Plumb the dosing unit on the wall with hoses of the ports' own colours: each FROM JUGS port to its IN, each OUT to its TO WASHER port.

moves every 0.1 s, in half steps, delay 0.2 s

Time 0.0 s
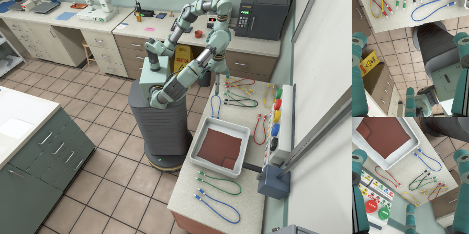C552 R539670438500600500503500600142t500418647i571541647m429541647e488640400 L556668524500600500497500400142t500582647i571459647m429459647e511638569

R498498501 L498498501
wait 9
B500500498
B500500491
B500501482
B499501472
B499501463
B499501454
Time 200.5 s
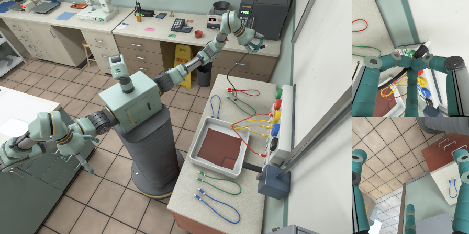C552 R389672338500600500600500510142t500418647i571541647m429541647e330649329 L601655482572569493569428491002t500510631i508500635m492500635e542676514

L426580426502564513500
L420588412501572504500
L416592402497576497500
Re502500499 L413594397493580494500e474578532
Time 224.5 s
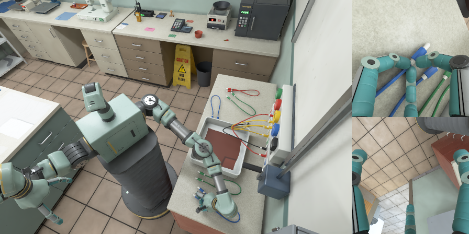C552 R373672293500600500599500511142t500418647i571541647m429541647e314650285 L512780318454582534435443550009t500518632i508496634m491496634e516712362

L499438504500500500500i492503495
L499426504t500498499i491503494m508502495
L499442504t500498500i490503494m509502495
Lt500498499i490503493m510502494
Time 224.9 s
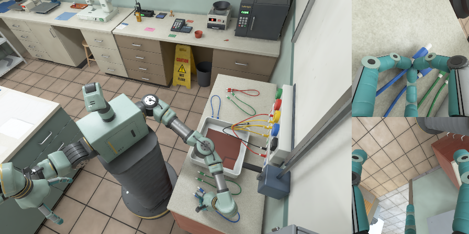C552 R373672294500600500599500511142t500418647i571541647m429541647e314650285 L512777318454582534435443550005t500514630i508498633m491498633e518709363

Lt500499501i491502495m508501496
Lt500500501i492502495
hold
L499496504i491502495m509501496
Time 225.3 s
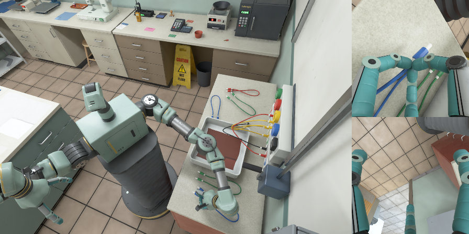C552 R373672294500600500599500511142t500418647i571541647m429541647e314650285 L512769318454582535435443550003t500512630i508498633m491498633e520705364

L501488502496506499500
L502478499492512500500t500499500m509502495
L506464495488522499500i490503494
L509448492482530497500
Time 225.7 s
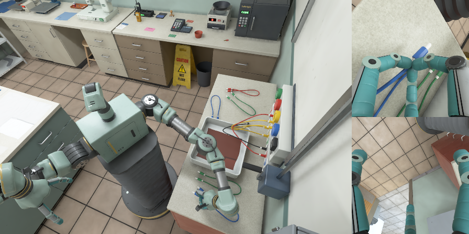C552 R373672294500600500599500511142t500418647i571541647m429541647e314650285 L512769318454582535435443550003t500512630i508499634m491498633e520705364

L512430489478542496500t500499500
L515412486472554496500m510502495
L513394483468566495500
L516378482465576492500i489503493m510502494
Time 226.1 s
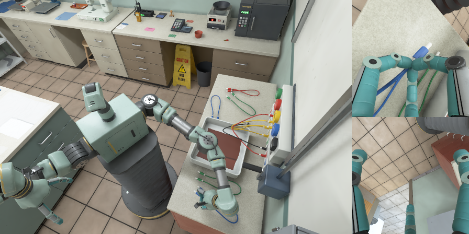C552 R373672294500600500599500511142t500418647i571541647m429541647e314650285 L514762316461585534443448564003t500511630i508499634m491499634e522700365

L513366483464584489500i490502494m509501495
L512360487466588488500
L510358493469592485500e504410509
L507358496473592484500e499398516
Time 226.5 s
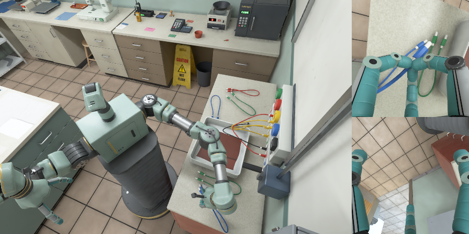C552 R373672294500600500599500511142t500418647i571541647m429541647e314650285 L517745313477593530472464589003t500511630i508499634m491499634e524690366

L504358501477592481500e496388520
L498360506481592478500e491384524
L494360513485594475500e489390530
L491362518490594470500e486396533
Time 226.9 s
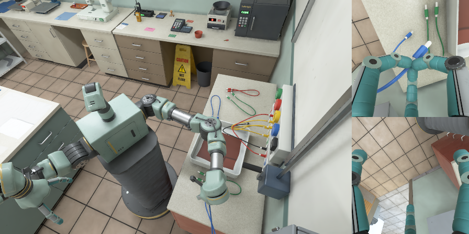C552 R373672294500600500599500511142t500418647i571541647m429541647e314650285 L519723311498598520518480596003t500511630i508499635m491499634e525674369

L489364524495592467500i489502493m510501494e482398539
L486366527500590465500t500499500e477400541
L485368531502588463500i489503493m510502494e474400547
L479370536507588460500e473408550
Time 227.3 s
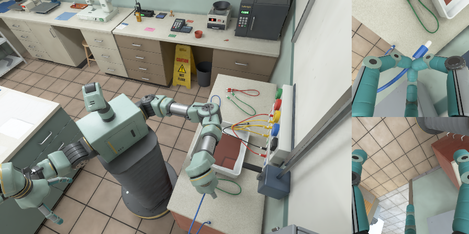C552 R373672294500600500599500511142t500418647i571541647m429541647e314650285 L518701312522597508561480577002t500511630i508499635m491499634e523656375

L476372541511586455500i488503493e469408556
L472376546514584452500t500498499i488503492m511502493e466412559
L471382550517580451500e465416563
L471390550519574449500t500497499i487504491m513503492e467426563
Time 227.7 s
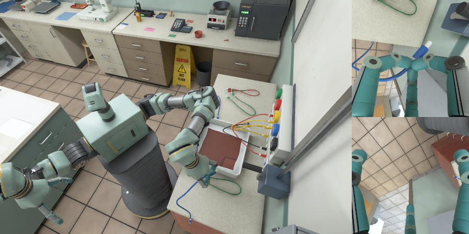C552 R373672294500600500599500511142t500418647i571541647m429541647e314650285 L516680317543590495584462539002t500511631i508499635m491499634e519640384

L471402548520566452500t500496498i486505490m514504491e468438559
L475416543519556456500i485505489m514504490e475454551
L479432537517544463500t500495497i484505488m515504489e481468542
L482446532513534470500e485474535
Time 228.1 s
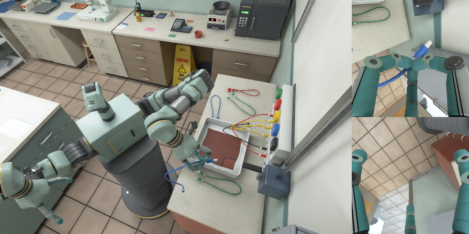C552 R373672294500600500599500511142t500418647i571541647m429541647e314650285 L512661323561577480578437499002t500510631i508499635m492499634e513627394

L486460525511524478500e488480528
L491472518506516485500i484506488e490484520
L495484511505510491500m515505489
Li483506488
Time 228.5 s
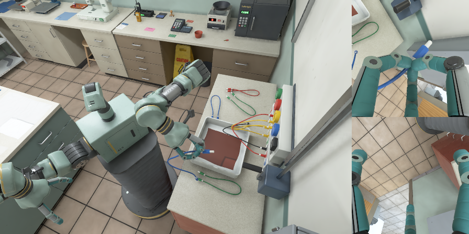C552 R373672294500600500599500511142t500418647i571541647m429541647e314650285 L509652328569566472562425477001t500510631i508499635m492499634e510622401

hold
L501498504m516505489
Lt500495497
hold
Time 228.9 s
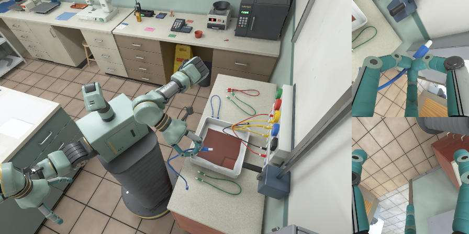C552 R373672294500600500599500511142t500418647i571541647m429541647e314650285 L508650329571564470558423473001t500510631i508499635m491500634e509620402

hold
L501498504
Li483506487
hold
